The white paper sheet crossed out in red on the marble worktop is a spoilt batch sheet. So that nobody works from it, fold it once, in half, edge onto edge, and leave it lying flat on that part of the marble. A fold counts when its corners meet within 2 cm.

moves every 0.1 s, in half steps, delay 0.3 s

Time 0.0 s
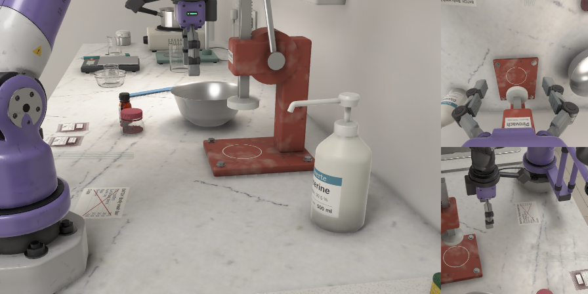C521 R489545461500600500484500599082

hold
R492504493500492500500
R481508478501480502500
R467514465501466502500
R458522454501454502500
R450526448501448502500
R450528447501446502500
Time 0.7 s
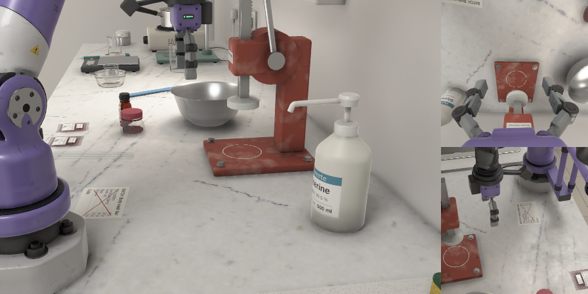C521 R486547458499600500474499596082

R450530448502446504500
R450532448502446504500
R453536449501446502500
R456540450499448503500
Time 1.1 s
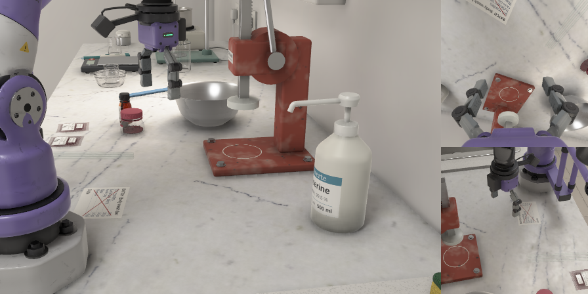C521 R475553446498600501438498578082

R458544454499448503500
R459550458502446504500
R465556466502446504500
R473564471501448502500
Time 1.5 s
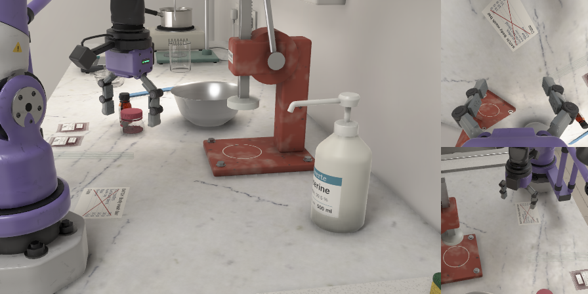C521 R464561435496600501412496547082

R481558478501454502500
R490546489501466502500
R498528496501480502500
R500510500500492500500
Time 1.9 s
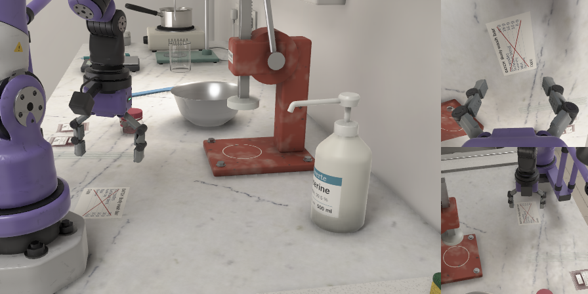C521 R457575428494600500400494508082

hold
hold
R500500500500500500485
R492506502499500503500
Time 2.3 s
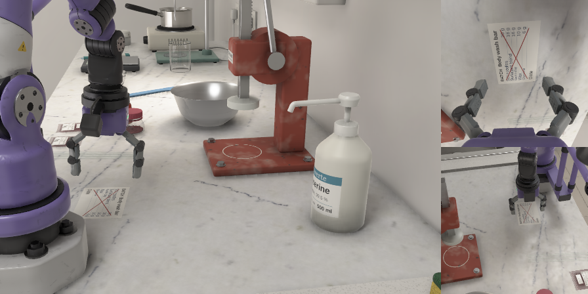C521 R457580427493600500400493494082

R483514506
R486520507
R491522504501498502500
R495518503
R498512501
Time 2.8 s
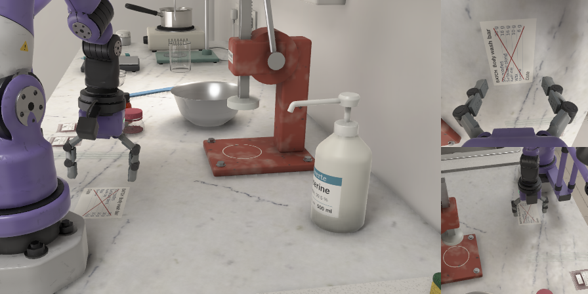C521 R454582428492600499400492494076

R500508500
R502506499
R507502505
R514502511499500498500
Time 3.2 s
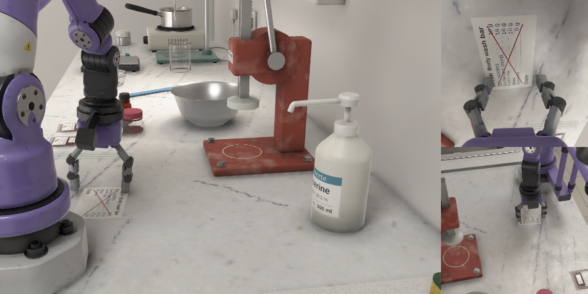C521 R453586428491600499401491494067

R522504518500502496500
R527504523502500495500
R530504525501500493500
R530504525500500491500
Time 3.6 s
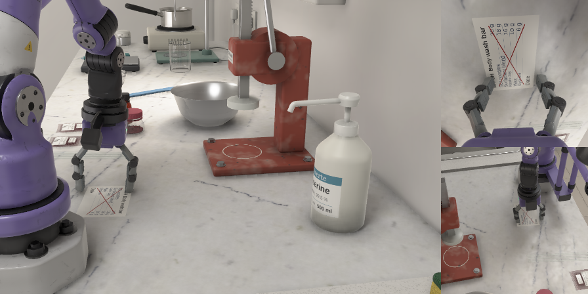C521 R456586430493600499400493494067

R523502520501500493500
R516502514500500496500
R508502507501500497500
R503502501
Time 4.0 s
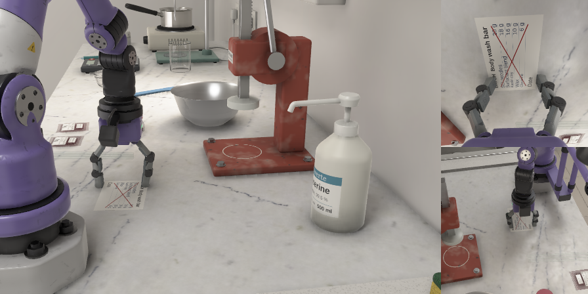C521 R462587435499600500400499494067

hold
hold
R500500500500500500478
R500498500
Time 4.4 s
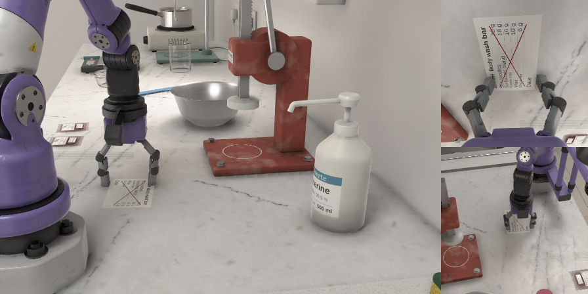C521 R464587437500600500400500494067

R500496500
R500496500
hold
R499502498
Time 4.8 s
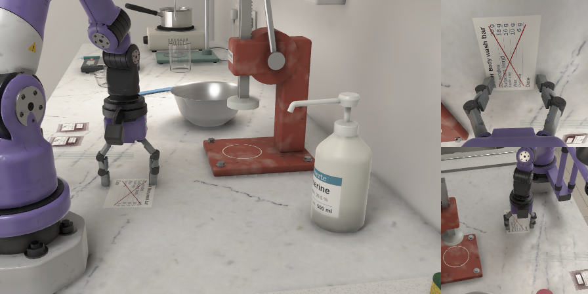C521 R464587437500600500400500494067

hold
hold
hold
hold
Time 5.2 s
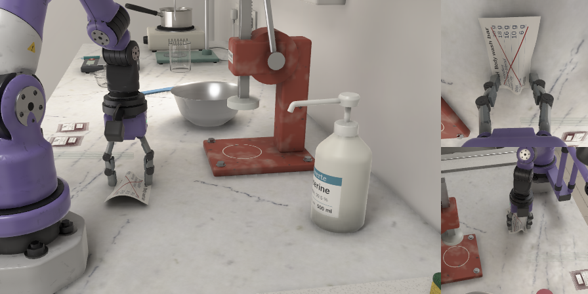C521 R464586437500600500400500494047

R499506498498500501520
hold
hold
hold
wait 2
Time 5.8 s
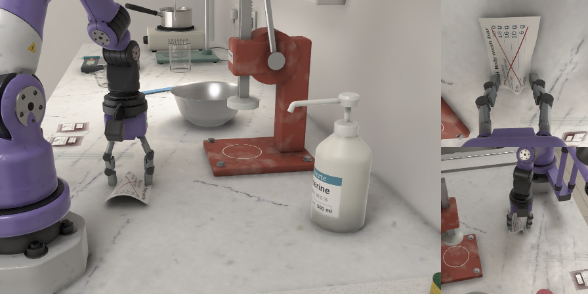C521 R464586437500600500400500494047

R498496496
R495494489
R496494473
R500494453
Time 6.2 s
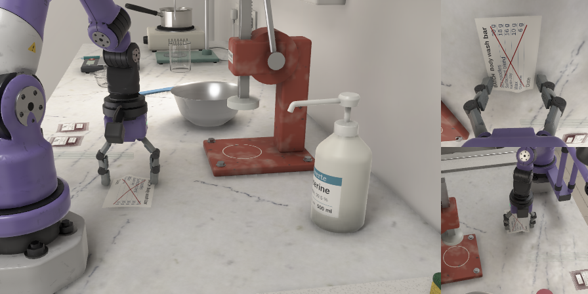C521 R464586437500600500400500494067

R501498444
R503504447
R503508461
R501508479
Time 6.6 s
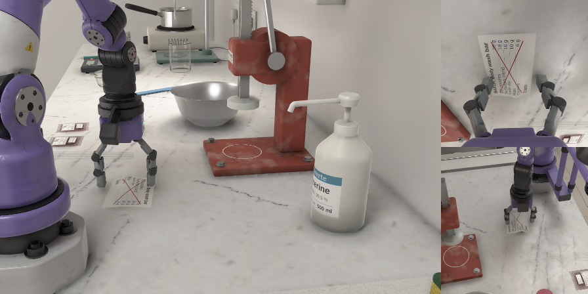C521 R463585431500600500400500494067

R500508491
R501506497
R500504500
hold
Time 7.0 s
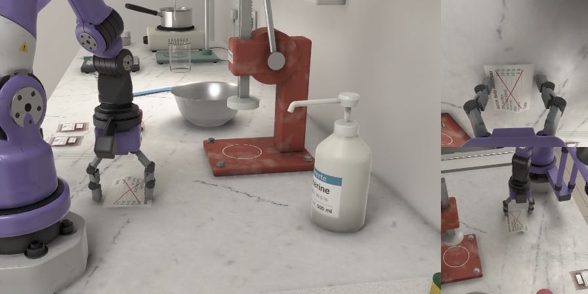C521 R464586422500600500400500494067

R500502500
hold
hold
R500500500501502502477
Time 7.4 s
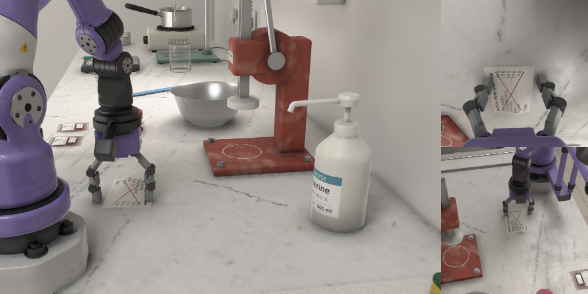C521 R464587422500600500400500494068

R500498500
R500496500500500500500
R500496500
hold
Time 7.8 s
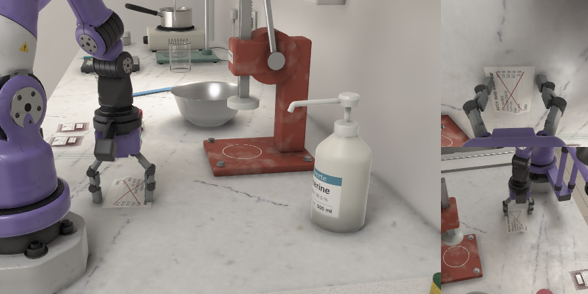C521 R464587422500600500400500494067

hold
hold
hold
R497506499499500503536
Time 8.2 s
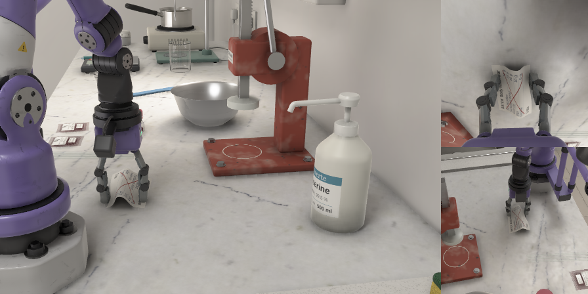C521 R464586422501600500400501494046

hold
hold
hold
hold
hold
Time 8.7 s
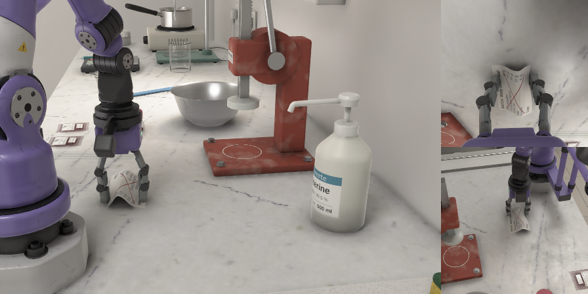C521 R464586422501600500400501495046

hold
hold
R501500506
R501500515
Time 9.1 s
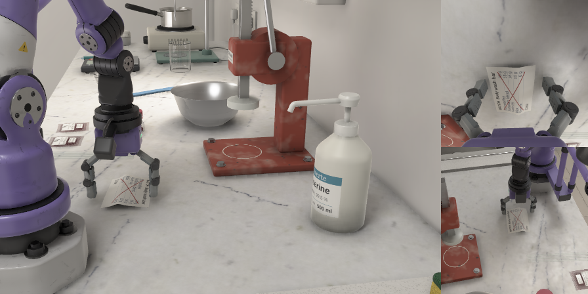C521 R464586422500600500400500495082

R501502524
R502504532
R503508530
R502510519
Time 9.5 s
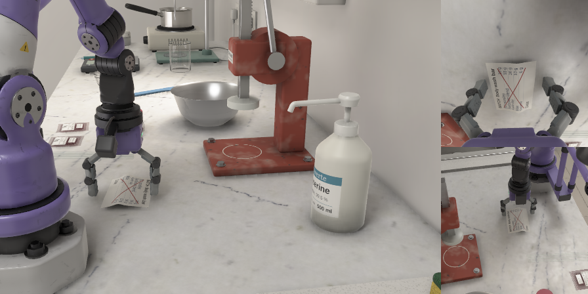C521 R464586424500600500400500495082

R500508509502500499500
R499506503
R500504500
hold
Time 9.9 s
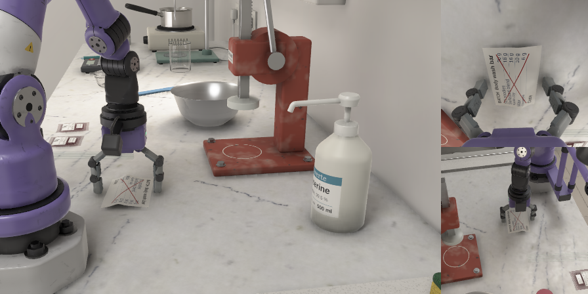C521 R464588429500600500400500495082

hold
R500500500500500500490
R500498500500500500490
R500494500500500500486
R500494500
R500496500
hold
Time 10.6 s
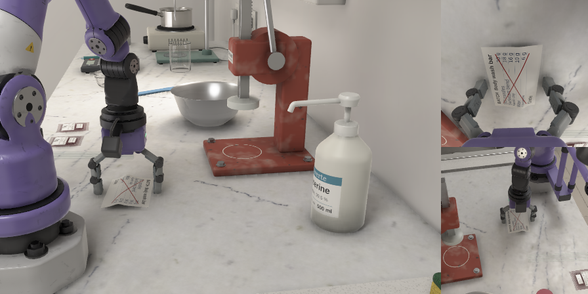C521 R464589429500600500400500495082

hold
hold
hold
hold
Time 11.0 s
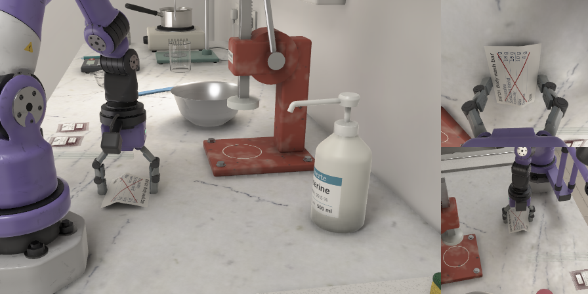C521 R464587429500600500400500495069

R500502500500500500490
R500500500500500500490
R500496500500500500490
R500494500
hold
R499500498500500500490
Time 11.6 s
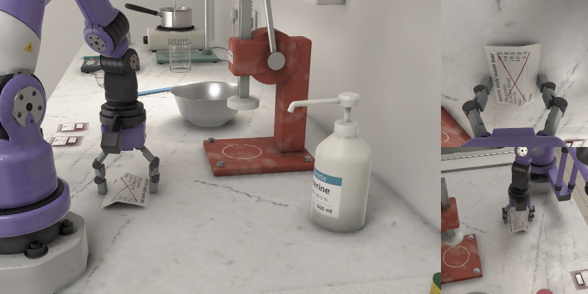C521 R464587429500600500400500495068

hold
hold
hold
hold
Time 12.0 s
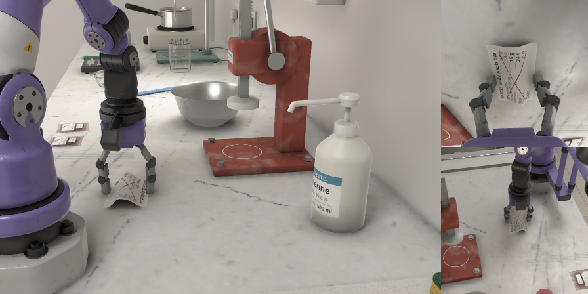C521 R464586429500600500400500495054

R502502499500500500490
R502500499500500500490
R500502500500500500490
R500502500500500500490
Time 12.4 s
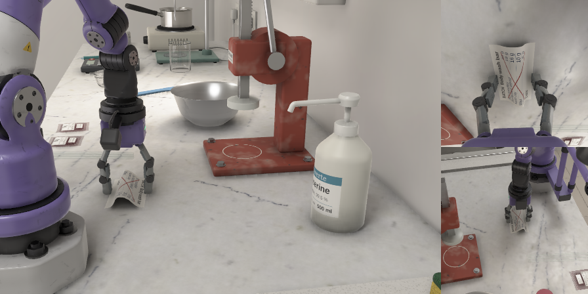C521 R464586429500600500400500495050

R500502500500500500490
R500502500500500500490
hold
R499504498500500500490
R499504498500500500490
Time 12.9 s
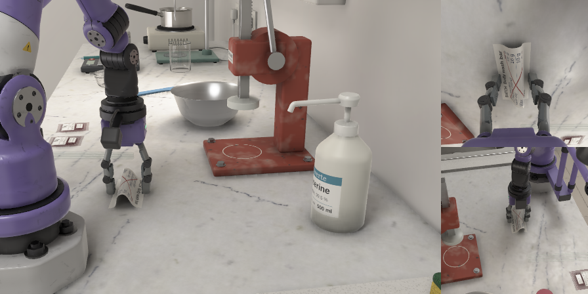C521 R464585429500600500400500495043

R500504500498500501490
R500506500497500499490
R499506498500500500490
R499506498500500500492
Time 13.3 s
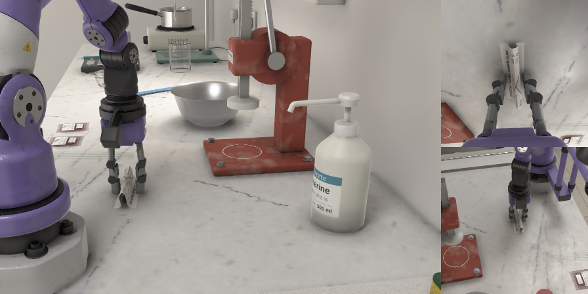C521 R464585429500600501400500495025

R500504500500500500495
hold
hold
hold
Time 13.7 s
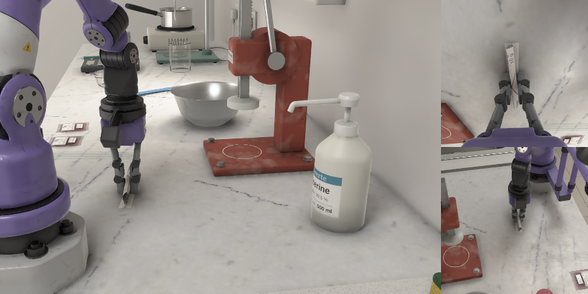C521 R464585429500600500400500495007

hold
R500504500500500500539
hold
hold
hold
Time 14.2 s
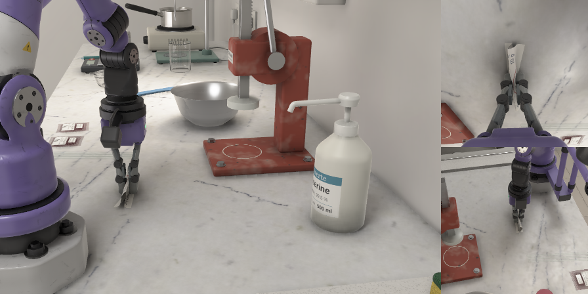C521 R464585429500600500400500495003

hold
hold
R499500498
R499490498
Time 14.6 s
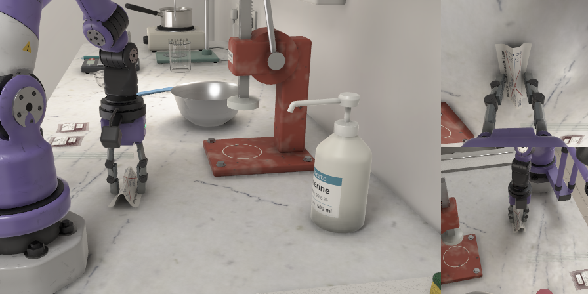C521 R464585429500600500400500495039

R500478500
R500474500
R500476500
R500486500
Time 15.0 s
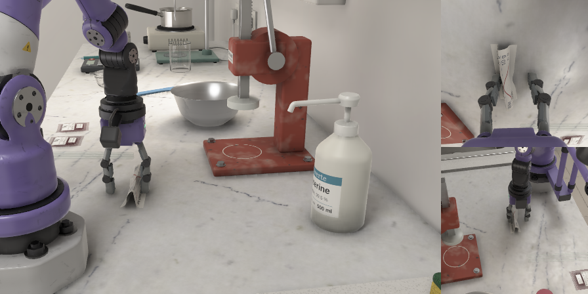C521 R464584429500600500400500495042

hold
R500500500
hold
hold
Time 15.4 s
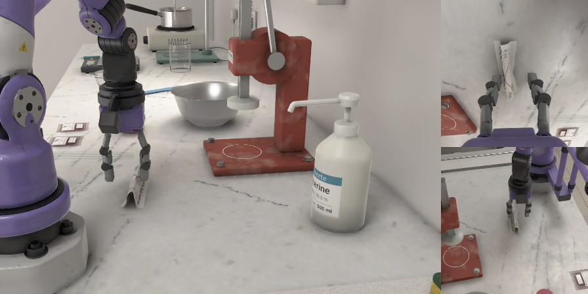C521 R464580429500600500400500495042

R509502500
R516506501500504500500
R518510500
R513512500
R508510498
hold
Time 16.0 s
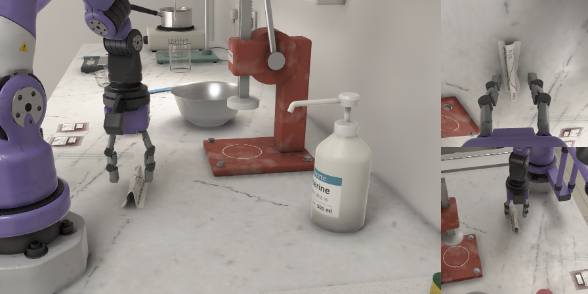C521 R466581429500600500400500496042

R500500500
hold
R500500500499500498460
R500500500500500500460
R500500500500500500460
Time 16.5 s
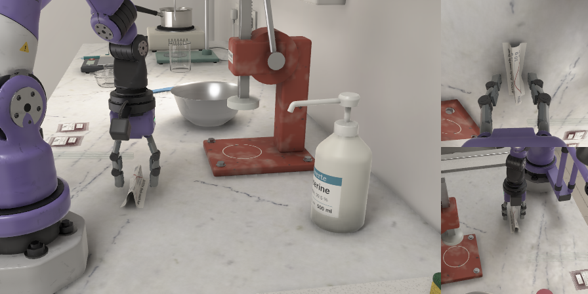C521 R468582429500600500400500496042

hold
R500500500500500500463
hold
hold
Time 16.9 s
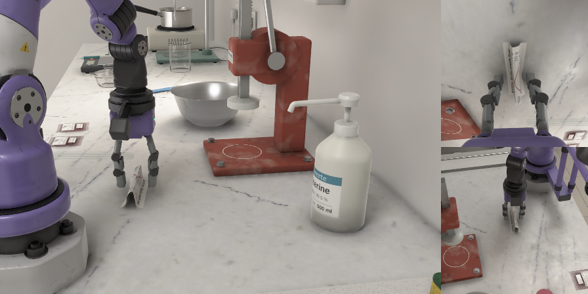C521 R468582429500600500400500496028

hold
hold
R499494503500504504500
R499486503500510513500
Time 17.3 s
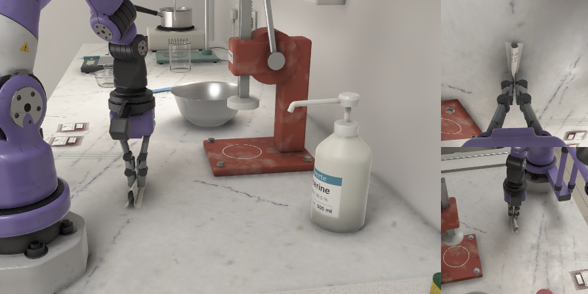C521 R468582429500600500400500496002

R499486503500518527500
R500490504501528539500
R498496505508534547500
R497502504512538552500
